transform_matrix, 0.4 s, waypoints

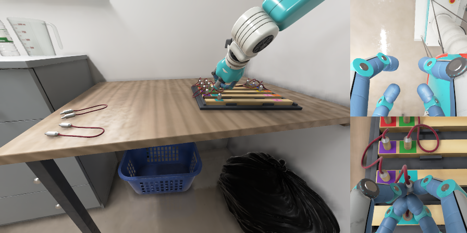R 585 -308 82, 68 -18 -71, -67 -54 -50, 1, tips 0 -11 120, 14 0 121, 0 3 115, -5 0 116. L 232 280 310, -17 0 -99, 70 -71 -12, 34, tips 0 24 123, 24 0 123, 0 -24 123, -24 0 123. Base. Head -14 29. Camera 165 -23 203, 85 -22 -48, -25 -97 0
right matrix: 0.295 -0.671 0.680 0.585 -0.819 -0.544 -0.183 -0.308 0.493 -0.503 -0.710 0.082; gripper: 0.001; thumb: 0.000 -0.011 0.120; index: 0.014 0.000 0.121; middle: 0.000 0.003 0.115; ring: -0.005 0.000 0.116
left matrix: 0.696 0.698 -0.167 0.232 0.708 -0.706 -0.001 0.280 -0.119 -0.118 -0.986 0.310; gripper: 0.034; thumb: 0.000 0.024 0.123; index: 0.024 0.000 0.123; middle: 0.000 -0.024 0.123; ring: -0.024 0.000 0.123
base: 0.000 0.000 0.000
head: -0.251 0.498

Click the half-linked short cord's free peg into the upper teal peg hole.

right matrix: 0.292 -0.675 0.678 0.611 -0.816 -0.546 -0.191 -0.314 0.499 -0.497 -0.710 0.060; gripper: 0.000; thumb: 0.000 0.017 0.094; index: -0.028 0.000 0.075; middle: 0.000 -0.027 0.082; ring: 0.026 0.000 0.083
left matrix: 0.696 0.698 -0.168 0.232 0.708 -0.706 -0.001 0.280 -0.120 -0.118 -0.986 0.309; gripper: 0.035; index: 0.024 0.000 0.124; middle: 0.000 -0.023 0.123; ring: -0.024 0.000 0.124
